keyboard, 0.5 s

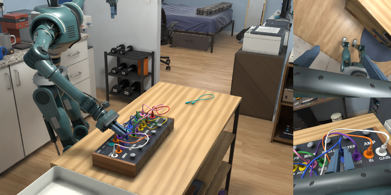R -92 716 1215, 79 49 -36, -42 1 -91, 11. L -208 355 2105, 0 100 0, -4 0 -100, 110. Base. Camera 1621, 0 41 91, 100 -1 0

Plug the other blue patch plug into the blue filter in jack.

R> a2 f4 s1 e1 x10
